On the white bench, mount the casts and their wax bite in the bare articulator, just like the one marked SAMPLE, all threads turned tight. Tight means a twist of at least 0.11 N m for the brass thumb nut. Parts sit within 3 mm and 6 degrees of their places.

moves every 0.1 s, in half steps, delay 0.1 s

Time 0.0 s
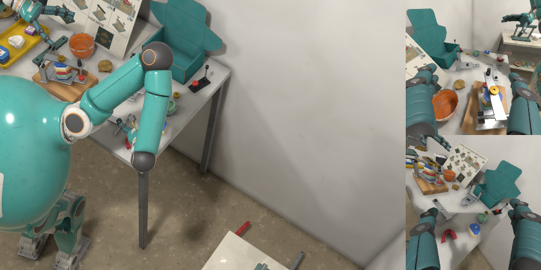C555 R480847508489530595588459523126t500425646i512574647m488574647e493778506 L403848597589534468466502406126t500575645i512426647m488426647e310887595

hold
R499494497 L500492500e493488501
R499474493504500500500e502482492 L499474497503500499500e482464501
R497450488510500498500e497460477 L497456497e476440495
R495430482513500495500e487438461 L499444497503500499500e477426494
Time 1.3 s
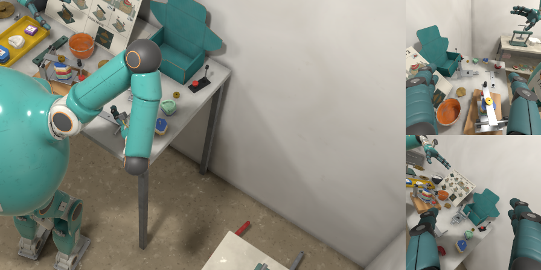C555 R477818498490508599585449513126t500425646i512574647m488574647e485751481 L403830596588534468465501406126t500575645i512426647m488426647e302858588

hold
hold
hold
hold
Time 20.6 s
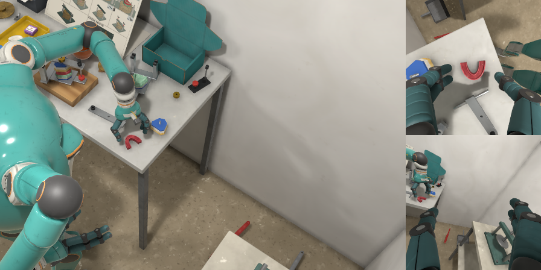C555 R456818396573508568561449440126t500425646i512574647m488574647e448751380 L471891516510598482413500451077t500548645i512453647m488454647e430846590

L499502502
hold
hold
hold
L502516496500496500500t500498500i500501500m500501500
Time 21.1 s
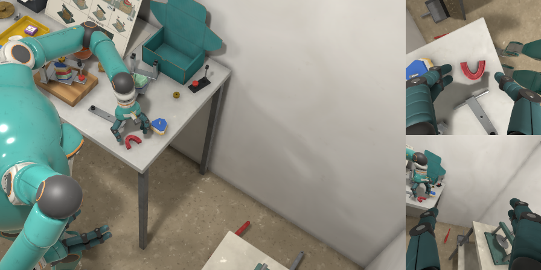C555 R456818396573508568561449440126t500425646i512574647m488574647e448751380 L471891516510598482413500451077t500548645i512453647m488454647e429847591

L503532493500492500500t500493500i500505500m500505500
L503536495500492500500t500498500i500501500m500501500
L502530496t500493500i500506500m500506500
L501528498t500500499i500501500m500501500
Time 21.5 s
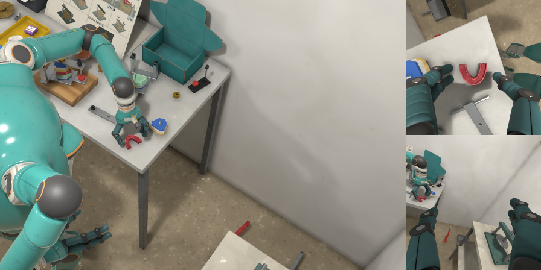C555 R456818396573508568562449440126t500425646i512574647m488574647e448751380 L472897515511598482415500447071t500544646i512456647m488456647e429850589

L500526500t500494500i500505500m500505500
L500516500t500502500i500499500m500499500
Li500499500m500499500
L498504499500500500500i500499500
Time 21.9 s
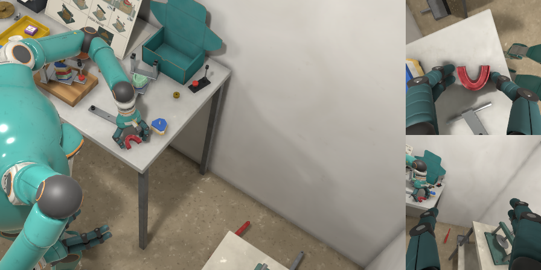C555 R456818396573508568561448440126t500425646i512574647m488574647e448751380 L472901515511598483415500447066t500541645i512458647m488459646e428852589

hold
hold
L500502500t500496500i500504500m500504501
Lt500495500i500505500m500505500
Lt500495500i500505500
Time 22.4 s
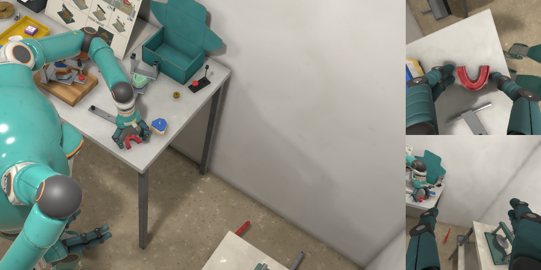C555 R456818396573508568562449440126t500425646i512574647m488574647e448751380 L472901515512598483415501447066t500542645i512459647m488458646e428852589

Lt500495500i500505500m500505500
Lt500495500i500505500m500505500
Lt500495500i500505500
Lt500501500i500501500m500505500
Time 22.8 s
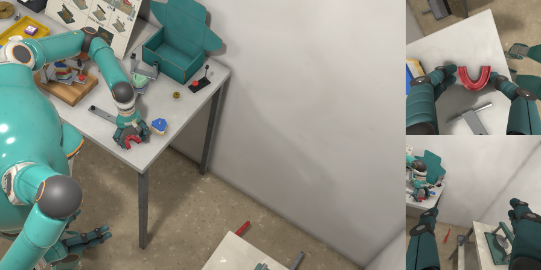C555 R456818396573508568562449440126t500425646i512574647m488574647e448751380 L472901515512598483415501447058t500537646i512464647m488461646e428852589

Lt500501500
Lm500505501
hold
Lt500498500i500502500m500501501
Lt500494499i500504499m500504499
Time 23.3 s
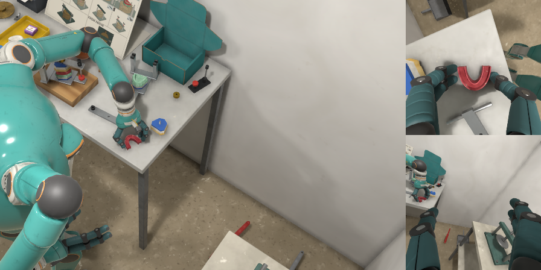C555 R456818396573508568561449440126t500425646i512574647m488574647e448751380 L472901515512598483415501447057t500538646i512464647m488463647e428852589

Lt500491499i500507499m500506499
Lt500491499i500508499m500507499
L498500499t500491499i500510499m500506500
L498490499i500511499m500505500
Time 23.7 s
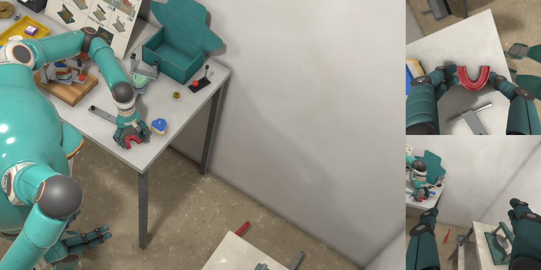C555 R456818396573508568562449440126t500425646i512574647m488574647e448751380 L472901515512598483415501447052t500534645i512464647m488468646e428852589

L500478500t500491498i500512498
L500470500i500513498m500502500
L500472500
L500482500
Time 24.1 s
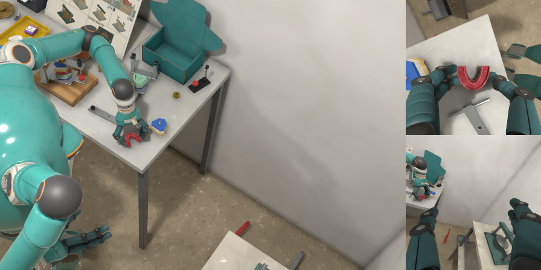C555 R456818396573508568561449440126t500425646i512574647m488574647e448751380 L472896515511598483415500447051t500534645i512464647m488469646e429849589

hold
hold
hold
L493474515500484500500
L486446531500466500500
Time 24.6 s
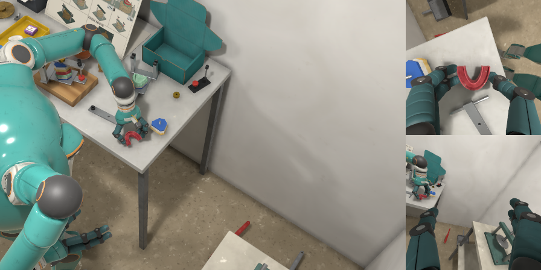C555 R456818396573508568562449440126t500425646i512574647m488574647e448751380 L472894515511598483416500446051t500534645i512464647m488469646e429848590

L483434552500452500500
L485438566500446500500
L491446573500442500500
L493454576500442500500
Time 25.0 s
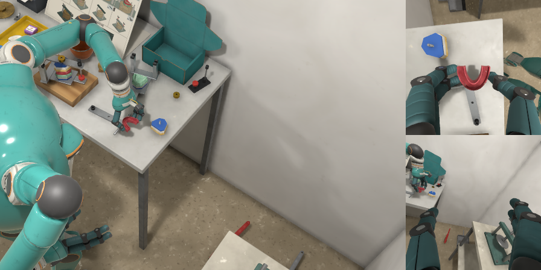C555 R456818396573508568561449440126t500425646i512574647m488574647e448751380 L469881527517598488441501419051t500534645i512464647m488469646e422840598

L495464577500442500500
L496470580499442502500
L499476579499442502500
L501480580502442501500
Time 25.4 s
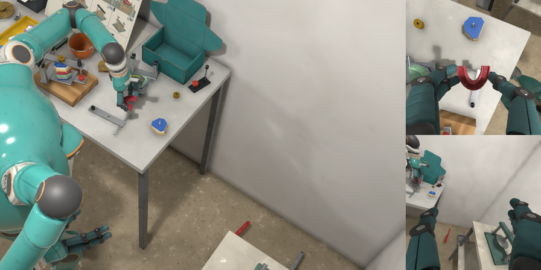C555 R456818396573508568562449440126t500425646i512574647m488574647e448751380 L468873544520598496481500402051t500534645i512464647m488469646e412833605

L503486579502442501500e464486516
L504492577500442500500
L506498573500442500500
L505500571502442501500
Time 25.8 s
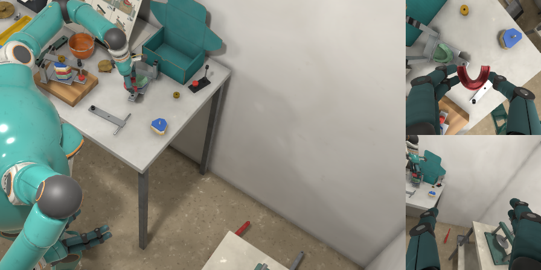C555 R456818396573508568561449440126t500425646i512574647m488574647e448751380 L469870561519598505524500403051t500534645i512464647m488469646e404830608

L507506567502442501500
L508512563500442500500
L509522557500442500500
L508530550500442500500
